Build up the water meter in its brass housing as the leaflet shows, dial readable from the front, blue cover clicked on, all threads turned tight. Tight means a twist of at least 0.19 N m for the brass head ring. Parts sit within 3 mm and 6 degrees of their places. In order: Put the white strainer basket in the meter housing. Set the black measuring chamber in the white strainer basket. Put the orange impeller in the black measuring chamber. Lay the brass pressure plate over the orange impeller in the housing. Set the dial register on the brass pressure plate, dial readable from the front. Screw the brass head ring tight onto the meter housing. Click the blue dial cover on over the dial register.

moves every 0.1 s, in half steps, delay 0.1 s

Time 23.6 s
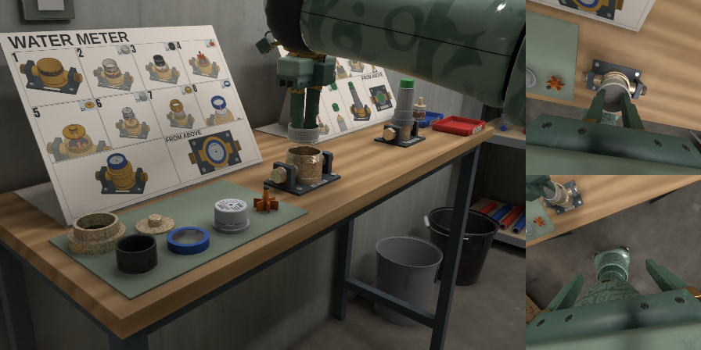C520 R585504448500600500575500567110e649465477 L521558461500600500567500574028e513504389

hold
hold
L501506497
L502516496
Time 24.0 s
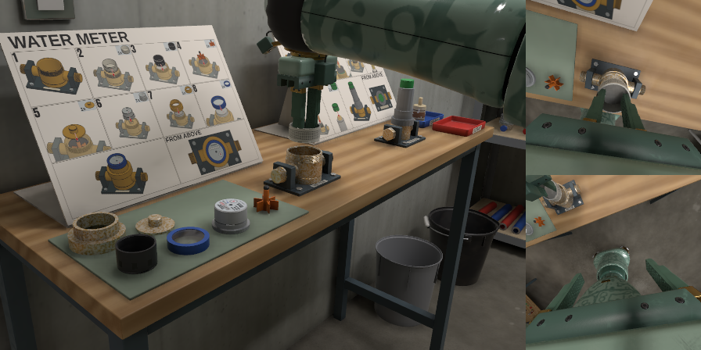C520 R585504448500600500575500567110e649465477 L521558461500600500567500574028e513504389

L503532498
L502546499
L500552500
L499550498
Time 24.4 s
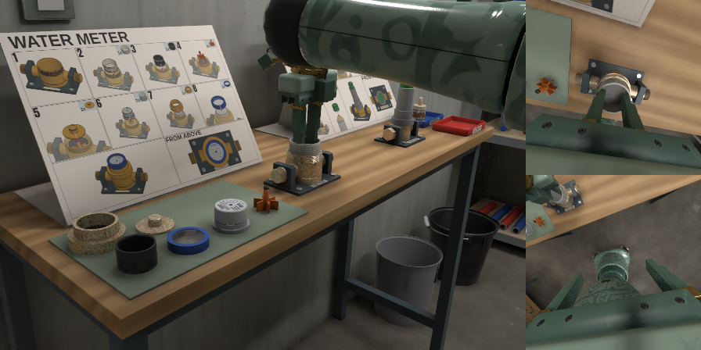C520 R585504448500600500575500567110e649465477 L521566461500600500567500574028e512508389

L500536500
L502520499
L502510499
L499506498
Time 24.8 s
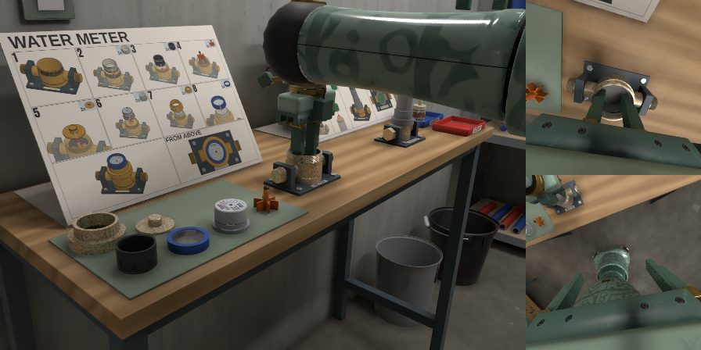C520 R585504448500600500575500567110e649465477 L521573461500600500567500574028e512513389

hold
hold
L502500499500500500490
L502500499500500500490
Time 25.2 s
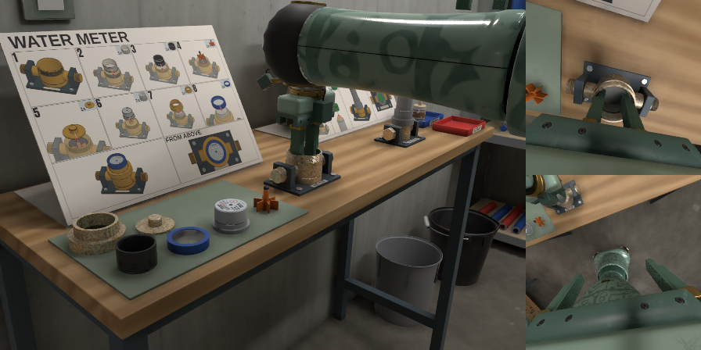C520 R585504448500600500575500567110e649465477 L521574461500600500567500574027e512513389

hold
hold
hold
hold
